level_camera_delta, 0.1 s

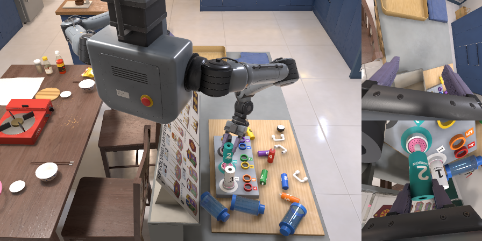R 201 1124 1105, -35 77 -54, 84 0 -54, 45. L -96 846 1639, 54 76 35, 83 -43 -34, 94. Base. Camera 1304, -2 65 76, 100 2 0

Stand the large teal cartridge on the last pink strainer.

R502506500500500500494 L500500500 B500500500
